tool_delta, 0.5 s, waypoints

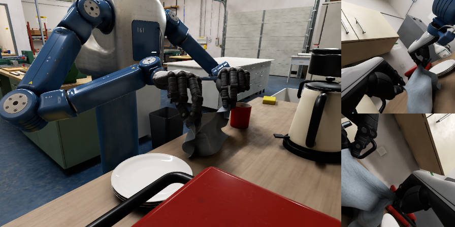R 60 208 549, 15 72 -67, 58 -62 -53, 0, tips 21 58 177, 36 71 179, 8 71 176, -14 61 79, -31 60 72. L 206 207 708, -3 67 -74, 3 74 67, 0, tips 21 -61 176, 36 -73 179, 9 -71 177, -15 -61 79, -31 -59 72. Camera 344, 0 32 95, 100 0 0

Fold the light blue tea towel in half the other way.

R495462491490505505500t504535485i493483493m499488494r500500500l501500500 L527528493505500500500t504469486i493518492m498514493r500500500l501501501
